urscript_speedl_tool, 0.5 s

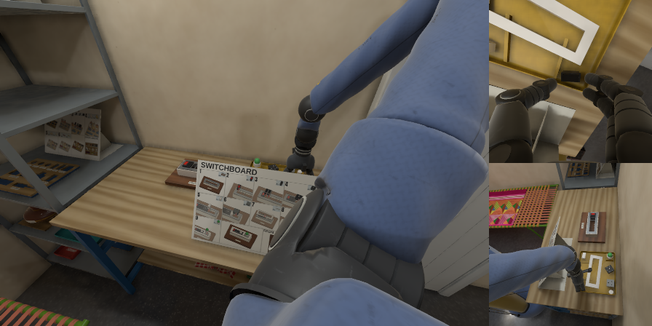R 222 571 605, -1 100 0, 100 1 5, 48, tips 0 -36 176, 15 35 178, -15 35 178. Head -58 36. Camera 648, 0 59 81, 100 0 0

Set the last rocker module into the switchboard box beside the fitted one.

speedl(in_tool([0.000, -0.001, 0.061, 0.00, 0.00, 0.00]), a=5)
rq_move(174)
set_thumb([0.000, 0.000, 0.000])
set_index([0.000, 0.000, 0.000])
set_middle([0.000, 0.000, 0.000])
set_head([0.00, 0.00])
